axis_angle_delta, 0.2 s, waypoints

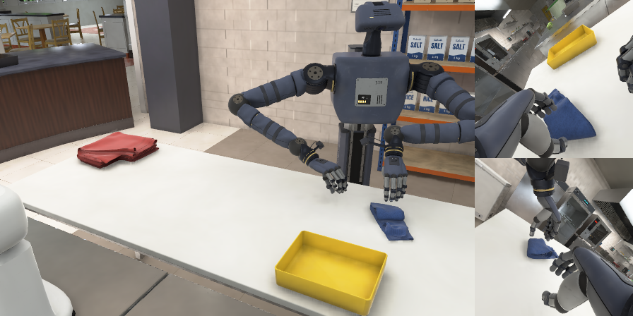R 410 -146 57, 31 35 -88, 59 65 47, 38, tips 15 20 124, 21 73 126, 4 73 125, -13 74 122, -28 76 109. L 467 18 70, 17 -2 -99, -98 13 -17, 53, tips 15 -13 124, 21 -81 125, 4 -81 125, -13 -81 121, -27 -83 109. Base. Camera 1762 -345 783, -91 -12 -41, -11 99 -4

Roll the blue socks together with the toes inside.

right position: 0.0 0.0 0.0; gripper: 3.8; thumb: 0.0 0.0 0.0; index: 0.0 -0.1 0.0; middle: 0.0 0.0 0.0; little: 0.0 0.0 0.0
left position: -0.3 0.1 -1.3; rotation: 0.06 -0.64 -0.77 0.4; gripper: 5.3; thumb: 0.0 0.0 0.0; index: 0.0 0.0 -0.1; middle: 0.1 0.0 0.0; ring: 0.0 0.0 0.1; little: 0.0 0.0 0.0
base: 0.0 0.0 0.0
